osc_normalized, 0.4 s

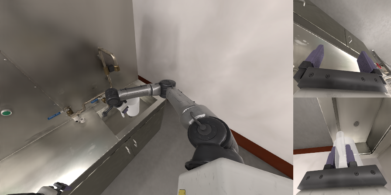R 461 -404 977, -9 -23 -97, 93 -36 0, 22. L 513 83 963, 0 0 -100, 0 100 0, 94. Base. Head -72 47. Camera 185 -75 1533, 22 -65 -73, -95 -32 0

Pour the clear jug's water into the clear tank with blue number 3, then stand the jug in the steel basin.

[0.096, -0.315, -0.157, 0.000, 0.000, 0.000, 1.00, 0.000, 0.000, 0.000, 0.000, 0.000, 0.000, -1.00, 0.000, 0.000, 0.000, 0.000, 0.000]
